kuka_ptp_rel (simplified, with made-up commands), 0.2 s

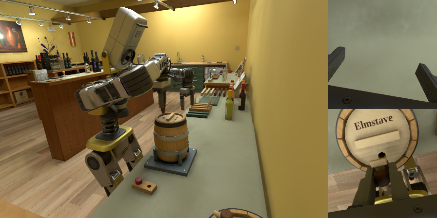R joints 107 17 -79 114 112 -97 -78, 290 -6 301, -1 0 -100, -2 -100 0, 20. L joints 95 79 -88 127 95 -95 33, 330 311 202, 0 0 -100, 26 97 0, 110. Torso joints 423. Base. Camera 618 -791 554, -36 88 -31, 93 37 -5

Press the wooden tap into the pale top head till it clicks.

R: PTP_REL {A1 -1.73, A2 -0.03, A3 -1.42, A4 1.02, A5 -1.91, A6 1.29, A7 0.74}
R: GRIP(0.0)
